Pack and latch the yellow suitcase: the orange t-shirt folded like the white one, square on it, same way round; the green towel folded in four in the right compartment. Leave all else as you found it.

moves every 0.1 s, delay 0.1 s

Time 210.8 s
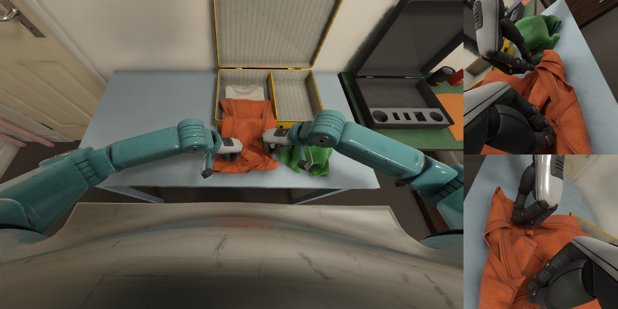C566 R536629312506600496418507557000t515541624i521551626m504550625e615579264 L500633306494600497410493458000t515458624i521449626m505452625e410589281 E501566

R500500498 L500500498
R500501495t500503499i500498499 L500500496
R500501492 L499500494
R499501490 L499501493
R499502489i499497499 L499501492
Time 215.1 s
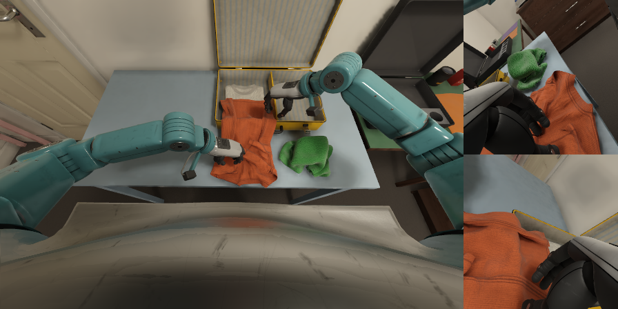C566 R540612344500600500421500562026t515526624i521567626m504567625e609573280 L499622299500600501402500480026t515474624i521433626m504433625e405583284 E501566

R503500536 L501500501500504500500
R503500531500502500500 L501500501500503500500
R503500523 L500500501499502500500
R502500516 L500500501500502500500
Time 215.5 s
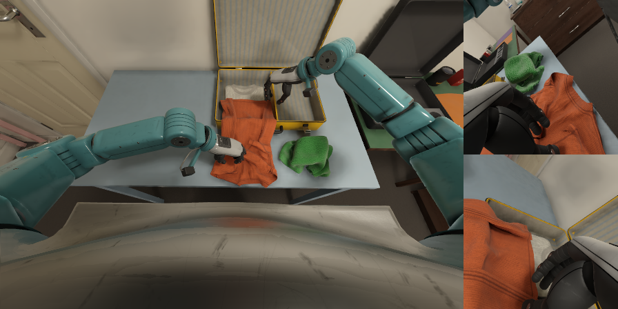C566 R541612359500600500423500563026t515526624i521567626m504567625e602571287 L500622300500600501401500486026t515474624i521433626m504433625e405582285 E501566

R501500508
hold
hold
hold
hold
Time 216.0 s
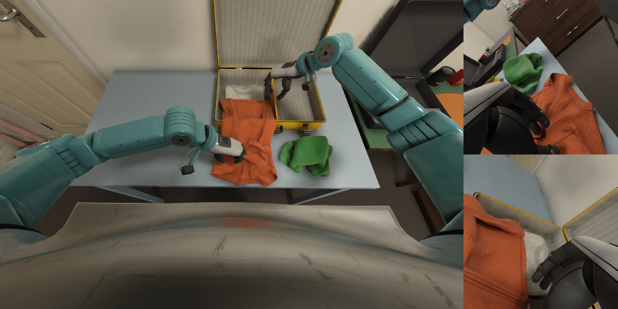C566 R542612364500600500423500564026t515526624i521567626m504567625e599571290 L500622300500600501401500488026t515474624i521433626m504433625e405582286 E501566

R498501498500499499500t500503500i500498500 L501502499t500498500i500502500
R496502497499497497500t501507499i500496499m500498500 L502503499500501500500t500494499i499505499m500502500
R494504495498494496500t500502500i500498500m500499500 L504505499500502500500t500499500i500502500m500501500
R494506493497492495500t500499500i500501500m500499500 L505506499500503500500t500496499i500503499m500502499
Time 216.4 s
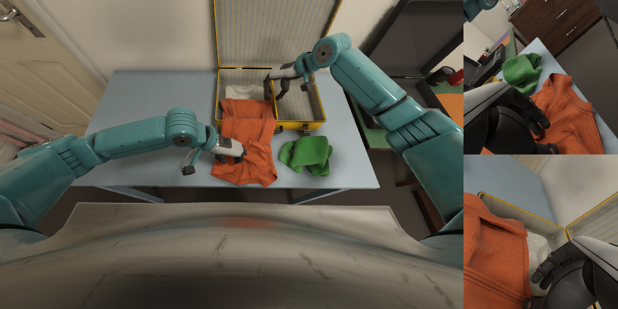C566 R541613363502600499421502562020t515530624i521564625m504566625e599571290 L500623300500600501401500489021t515470624i521436625m504434625e405582286 E501566

R493508491496491494500i500501500 L506508498500503500500t500500501i500499500m500502500
R492508491495490492500 L506508498500504500500t500499500i500502500m500501500
R492509492495489492500 L505509499500504500500t501495499i500504499m500502500
R493510493495489492500 L504509499500504500500t500501500i500499500m500501500
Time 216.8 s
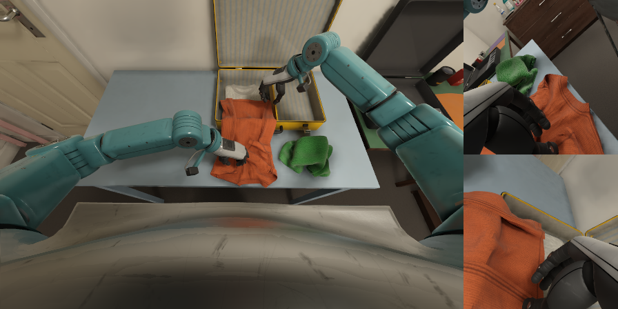C566 R538616359512599494414514550022t515528624i521565625m504566625e595570293 L502626299500600501400500494018t515469624i521437625m504435625e408583286 E501566

R495511495496491493500 L504510499500503500500
R497512497497493495500 L503511499500503500500i500497501
R499514498498496497500 L501512499m500499500
R500516499 L500512499
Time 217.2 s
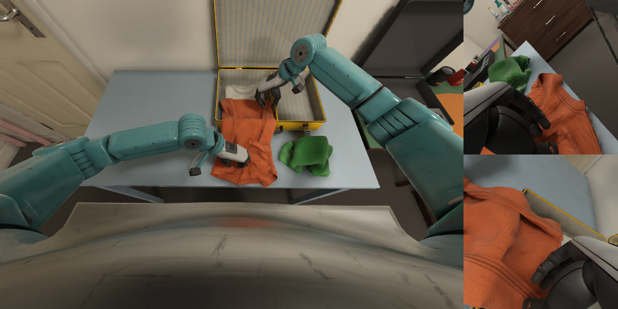C566 R537621357522597491411524538022t515528624i521565625m504566625e590569296 L504630299500600501400500498019t515470624i521435625m504436625e410584286 E501566

R500515499 L500511499
R501513499 L500509500
R501510499 L500507500
R500507500 L500505500
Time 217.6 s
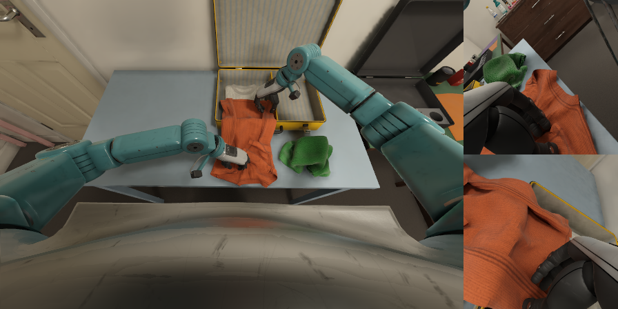C566 R537626357522597490411524538022t515528624i521565625m504566625e588571296 L504635299500600501400500498020t515470624i521435626m504435625e410586285 E501566

hold
R500501500
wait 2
L500501500
hold
L500501500
hold
